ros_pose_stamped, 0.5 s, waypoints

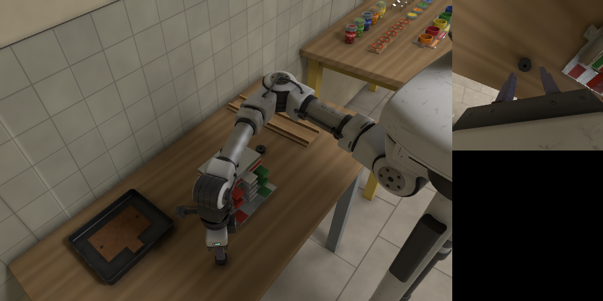R 451 372 73, 0 0 -100, 82 -57 0, 48. Base. Camera 53 582 856, 60 -39 -70, -60 -80 -7
pose: {position: {x: 0.4510, y: 0.3724, z: 0.0731}, orientation: {x: 0.887, y: 0.463, z: -0.001, w: 0.001}}
gripper: {position: 0.0476}
base: {forward: 0.0000, left: 0.0000, turn_left: 0.000}

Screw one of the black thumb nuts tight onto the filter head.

pose: {position: {x: 0.4469, y: 0.3774, z: 0.0171}, orientation: {x: 0.881, y: 0.473, z: 0.000, w: 0.000}}
